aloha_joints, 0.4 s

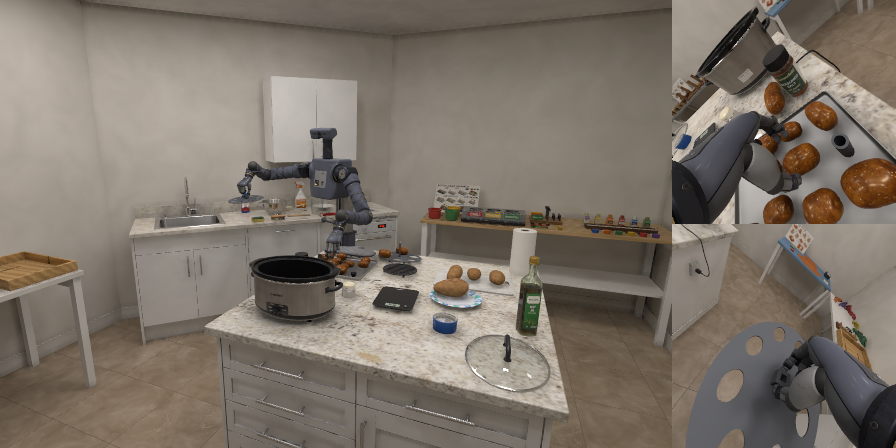R joints 70 62 -58 110 71 -73 25, 552 -261 303, 0 0 -100, 94 34 0, 9, tips 14 30 124, 15 62 126, 7 45 63, -10 43 56, -22 42 51. L joints 8 40 17 86 30 -68 9, 512 568 80, 0 0 -100, -91 -42 0, 59, tips 15 -10 125, 24 -84 125, 6 -84 125, -10 -41 66, -21 -40 59. Torso joints 867. Base. Camera 1844 2095 715, -65 -73 -22, -75 67 0
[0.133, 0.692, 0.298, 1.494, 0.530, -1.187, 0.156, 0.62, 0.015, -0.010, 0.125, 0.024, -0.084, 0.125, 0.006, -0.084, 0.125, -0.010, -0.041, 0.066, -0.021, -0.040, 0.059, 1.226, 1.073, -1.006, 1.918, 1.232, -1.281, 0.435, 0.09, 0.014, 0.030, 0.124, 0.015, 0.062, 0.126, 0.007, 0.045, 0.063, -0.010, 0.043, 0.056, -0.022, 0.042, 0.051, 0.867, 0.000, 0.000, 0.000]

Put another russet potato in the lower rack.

[0.124, 0.653, 0.273, 1.387, 0.531, -1.059, 0.097, 0.62, 0.015, -0.010, 0.125, 0.024, -0.084, 0.125, 0.006, -0.084, 0.125, -0.010, -0.041, 0.066, -0.022, -0.040, 0.058, 1.227, 1.074, -1.005, 1.921, 1.233, -1.283, 0.436, 0.00, 0.017, 0.060, 0.111, 0.022, 0.030, 0.110, 0.007, 0.045, 0.063, -0.010, 0.043, 0.056, -0.021, 0.041, 0.051, 0.867, 0.000, 0.000, 0.000]
